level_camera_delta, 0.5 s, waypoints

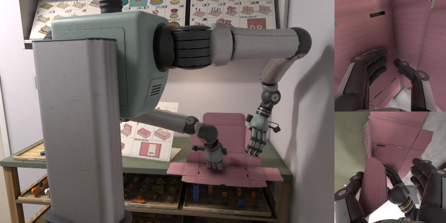R 337 394 1092, -39 92 -7, 8 -4 -100, 104, tips 0 -67 143, 23 55 146, 0 55 146, -23 55 146. L 223 482 1124, 31 77 56, 37 -64 68, 13, tips 0 17 145, 23 -14 146, 0 -14 146, -23 -14 146. Base. Camera 508, 0 21 98, 100 2 0

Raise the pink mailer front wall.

R531503544486502489494t500507502i500500500m500501500r500501500 L499507502500500500505t500501500i500488504m500495502r500496502 B500500500
